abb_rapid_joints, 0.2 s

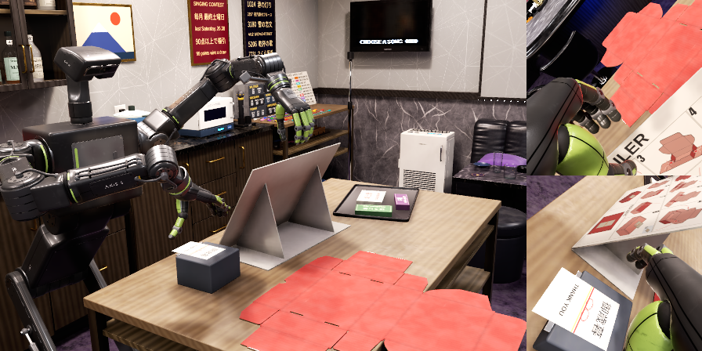R joints 87 22 -76 75 113 -74 -48, 502 10 140, -1 5 -100, -16 99 5, 96, tips 15 -36 107, 21 130 107, 4 130 108, -13 131 105, -30 124 85. L joints -23 129 34 88 118 -59 12, 522 353 315, 1 1 -100, -99 15 -1, 46, tips 15 -16 124, 21 -77 125, 4 -78 125, -12 -78 122, -27 -80 109. Torso joints 346. Base. Camera 1480 -800 592, -66 71 -25, 74 67 -3
T_ROB_R: MoveAbsJ [87.1,22.1,-76.0,75.3,113.4,-74.0,-48.3], vmax, fine, tool0;
T_ROB_R: g_MoveTo 96.0;
T_ROB_R: Set_thumb [15.2,-35.9,106.5];
T_ROB_R: Set_index [21.0,129.8,107.3];
T_ROB_R: Set_middle [3.8,130.5,108.2];
T_ROB_R: Set_ring [-12.7,130.6,104.8];
T_ROB_R: Set_little [-30.4,123.6,85.2];
T_ROB_L: MoveAbsJ [-22.7,129.3,34.1,88.0,117.7,-59.2,12.0], vmax, fine, tool0;
T_ROB_L: g_MoveTo 46.1;
T_ROB_L: Set_thumb [15.2,-16.4,124.2];
T_ROB_L: Set_index [21.0,-77.4,125.3];
T_ROB_L: Set_middle [4.1,-77.6,125.0];
T_ROB_L: Set_ring [-12.4,-78.3,121.7];
T_ROB_L: Set_little [-27.4,-79.6,109.3];
Set_torso [346.3];
Set_base [0.0,0.0,0.0];

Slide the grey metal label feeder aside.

T_ROB_R: MoveAbsJ [86.9,22.5,-75.8,75.6,113.5,-74.0,-48.4], vmax, fine, tool0;
T_ROB_R: Set_thumb [15.2,-36.1,106.4];
T_ROB_R: Set_index [21.0,129.7,107.6];
T_ROB_R: Set_middle [3.8,130.8,108.6];
T_ROB_R: Set_ring [-12.6,130.7,104.7];
T_ROB_R: Set_little [-30.9,125.1,83.0];
T_ROB_L: MoveAbsJ [-22.5,129.6,34.1,88.2,117.6,-59.1,12.4], vmax, fine, tool0;
T_ROB_L: g_MoveTo 45.8;
T_ROB_L: Set_thumb [14.7,-16.1,123.6];
T_ROB_L: Set_index [20.9,-77.6,125.3];
T_ROB_L: Set_middle [4.1,-77.0,124.2];
T_ROB_L: Set_ring [-12.5,-78.5,121.6];
T_ROB_L: Set_little [-27.3,-80.0,108.7];
Set_base [4.8,19.8,0.1];
